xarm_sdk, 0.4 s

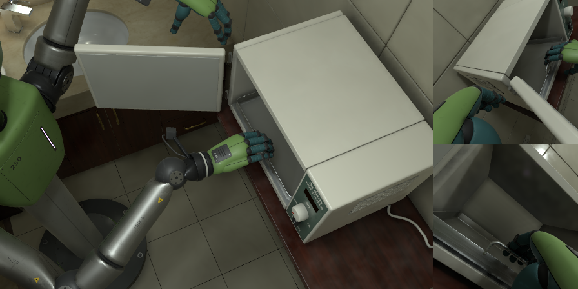R 660 173 54, 53 47 -71, 52 48 71, 61, tips 15 9 124, 21 87 125, 4 84 126, -13 87 122, -27 87 109. L 461 319 233, 0 0 -100, -99 -14 0, 96, tips 15 12 123, 21 -106 124, 4 -106 125, -13 -107 122, -28 -104 102. Camera 707 -311 981, -13 45 -89, 94 34 3
right.set_servo_cartesian([659.6, 172.5, 53.6, 134.9, 0.7, 132.0])
right.set_gripper_position(544)
right.move_thumb(15.0, 9.0, 124.4)
right.move_index(20.8, 86.7, 125.2)
right.move_middle(3.6, 84.4, 125.6)
right.move_ring(-12.8, 87.1, 121.7)
right.move_little(-27.4, 87.2, 109.0)
left.set_servo_cartesian([461.4, 319.0, 233.4, -180.0, -0.1, -81.8])
left.set_gripper_position(850)
left.move_thumb(15.0, 11.9, 123.1)
left.move_index(21.1, -105.6, 124.2)
left.move_middle(4.0, -106.2, 125.3)
left.move_ring(-12.6, -106.9, 121.5)
left.move_little(-28.2, -104.3, 102.2)

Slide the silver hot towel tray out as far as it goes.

right.set_servo_cartesian([615.0, 129.2, 52.8, 135.4, 0.6, 132.0])
right.set_gripper_position(535)
right.move_thumb(14.8, 9.2, 124.4)
right.move_index(20.8, 83.4, 125.1)
right.move_middle(3.6, 84.6, 125.6)
right.move_ring(-12.8, 83.6, 121.6)
right.move_little(-27.7, 87.1, 108.7)
left.set_servo_cartesian([461.0, 318.7, 233.6, -180.0, 0.0, -81.9])
